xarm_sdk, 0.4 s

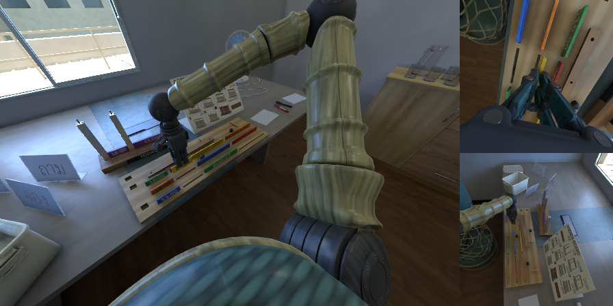R 574 -142 95, 0 0 -100, 99 12 0, 5. Camera 116 -49 545, 58 -43 -69, -59 -81 0
arm.set_servo_cartesian([573.5, -142.4, 95.4, 179.8, 0.0, 96.8])
arm.set_gripper_position(40)

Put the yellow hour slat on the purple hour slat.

arm.set_servo_cartesian([621.6, -91.0, 159.0, 180.1, 0.2, 95.6])
arm.set_gripper_position(0)
